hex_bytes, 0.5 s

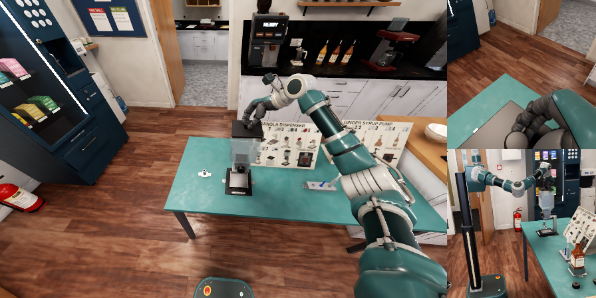R 98 367 491, -46 86 -24, -27 12 95, 22, tips 15 27 124, 23 65 125, 5 64 125, -11 43 55, -22 42 51. Base. Camera 820, 0 73 69, 100 0 0

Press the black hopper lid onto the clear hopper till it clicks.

7CE80C85B800800800ECA7F27FF801800800800800800800800800800800800800800800800
